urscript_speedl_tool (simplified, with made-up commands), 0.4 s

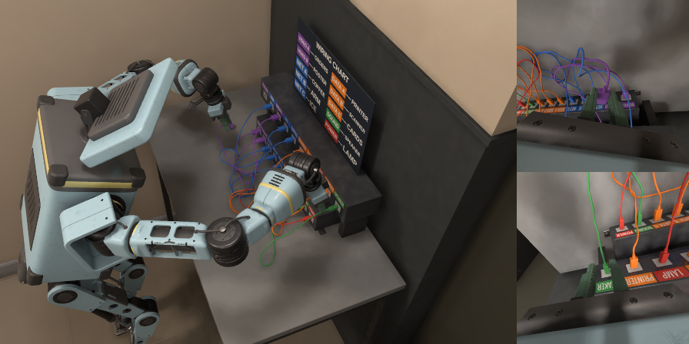R 201 1191 966, 31 94 12, -37 0 93, 25. L -100 1238 1379, 34 94 -3, 7 0 100, 20. Base. Camera 1388, 1 74 68, 100 -1 0

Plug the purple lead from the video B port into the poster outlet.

right: speedl(in_tool([0.000, 0.000, 0.000, 0.00, 0.00, 0.00]), a=5)
right: rq_move(197)
left: speedl(in_tool([-0.089, 0.227, -0.010, -0.25, 0.01, -0.69]), a=5)
left: rq_move(255)
set_base([0.000, 0.000, 0.000])
